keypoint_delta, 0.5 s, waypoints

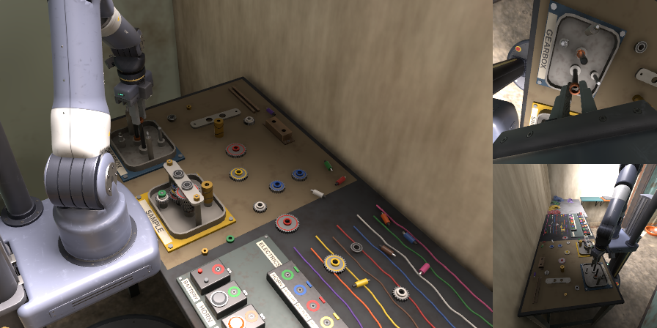R -281 807 1092, 0 100 0, 39 0 92, 19. Base. Camera 939, 1 67 75, 100 -1 0

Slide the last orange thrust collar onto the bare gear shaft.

R501541499506501519491500484 B501500500
